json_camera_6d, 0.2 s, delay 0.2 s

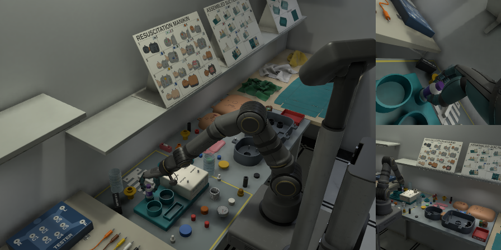R -154 254 1322, -16 82 55, -97 -24 7, 24, tips 13 20 105, 20 58 106, 6 56 105. Base. Camera 1018, 0 -84 -55
{"arm": {"position": [-0.154, 0.254, 1.322], "rotation": [-0.183, 0.523, -0.833, -0.969, -0.237, 0.065], "gripper": 0.024, "thumb": [0.013, 0.020, 0.105], "index": [0.020, 0.058, 0.106], "middle": [0.006, 0.056, 0.105]}, "base": [0.000, 0.000, 0.000]}

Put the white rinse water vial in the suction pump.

{"arm": {"position": [-0.154, 0.255, 1.323], "rotation": [-0.183, 0.523, -0.832, -0.969, -0.237, 0.065], "gripper": 0.037, "thumb": [0.013, 0.014, 0.105], "index": [0.020, 0.065, 0.106], "middle": [0.006, 0.065, 0.105]}, "base": [0.000, 0.000, -0.001]}
